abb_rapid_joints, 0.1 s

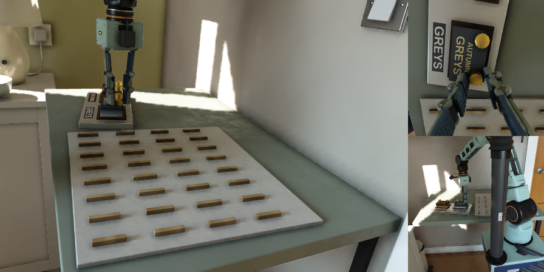R joints -25 22 5 101 -2 58 -67, 450 228 74, 0 0 -100, 99 12 0, 29. Torso joints 261. Base. Camera 195 -588 319, 50 78 -37, 86 -50 11
MoveAbsJ [-24.5,21.8,4.8,100.6,-2.0,57.9,-66.8], vmax, fine, tool0;
g_MoveTo 28.8;
Set_torso [260.7];
Set_base [0.0,0.0,0.0];

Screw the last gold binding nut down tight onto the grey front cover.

MoveAbsJ [-19.5,22.0,11.0,100.7,-4.5,58.1,-94.7], vmax, fine, tool0;
